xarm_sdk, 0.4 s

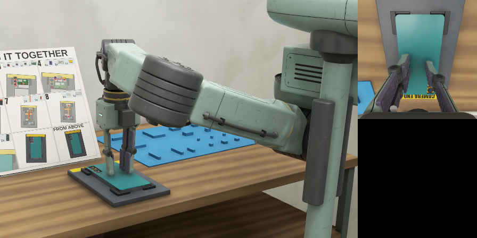R 590 164 47, 0 0 -100, 19 98 0, 28. Base. Camera -332 943 477, 67 -70 -26, -72 -69 3
arm.set_servo_cartesian([589.8, 164.3, 46.5, -179.7, 0.0, 168.8])
arm.set_gripper_position(198)
base.move(0.0, 0.0, 0.0)

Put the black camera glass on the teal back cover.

arm.set_servo_cartesian([609.9, 87.9, 72.4, -179.8, 0.0, 169.3])
arm.set_gripper_position(226)
